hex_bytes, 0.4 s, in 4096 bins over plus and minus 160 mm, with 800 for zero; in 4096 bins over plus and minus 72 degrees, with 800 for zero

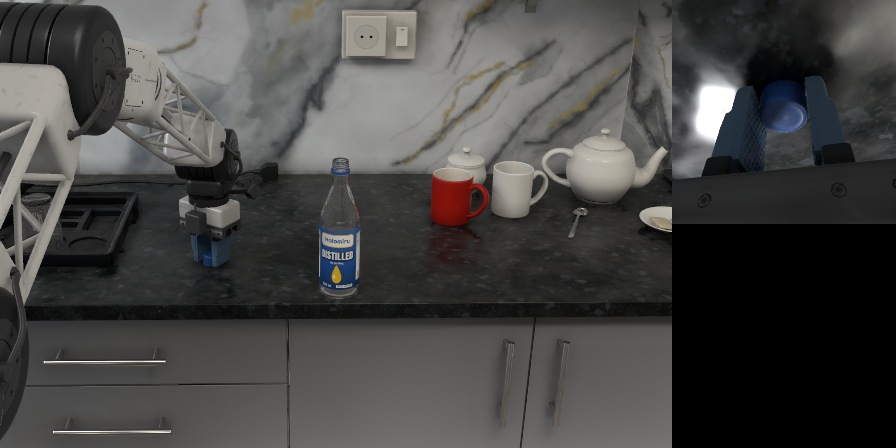R -213 706 1475, 0 100 0, 85 0 -53, 30. Camera 723, 0 40 92, 100 -1 0

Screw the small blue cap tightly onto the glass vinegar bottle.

7FF8025A38007FE80FFFF
